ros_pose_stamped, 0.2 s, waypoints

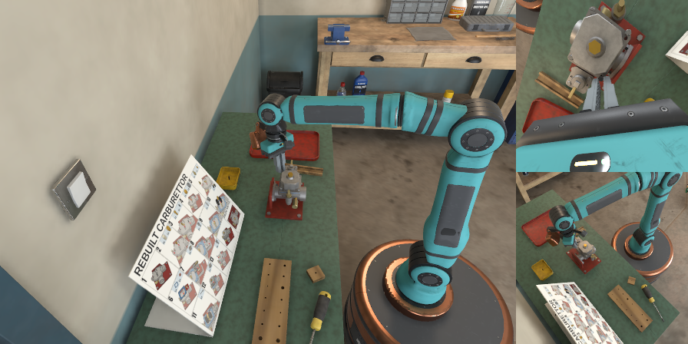R 642 44 124, -15 8 -99, 48 88 0, 8. Camera 338 846 871, 33 -67 -66, -91 -41 -4
pose: {position: {x: 0.6418, y: 0.0436, z: 0.1244}, orientation: {x: -0.248, y: -0.965, z: -0.021, w: 0.081}}
gripper: {position: 0.0080}

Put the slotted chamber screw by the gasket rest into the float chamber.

pose: {position: {x: 0.6417, y: 0.0438, z: 0.1217}, orientation: {x: -0.248, y: -0.965, z: -0.021, w: 0.081}}
gripper: {position: 0.0072}
